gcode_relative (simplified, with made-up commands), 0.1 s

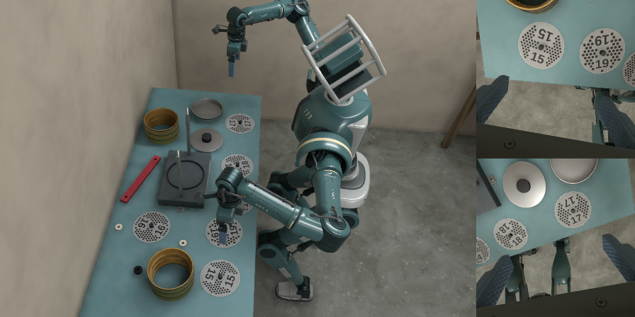R 434 -208 369, 0 0 -100, 0 -100 0, 110. L 314 475 273, 0 0 -100, 0 -100 0, 110. Base. Camera 199 1178 1353, 9 -67 -74, -98 -19 5

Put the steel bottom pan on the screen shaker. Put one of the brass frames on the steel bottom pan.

M100 (base) 9.1 16.0 0.9
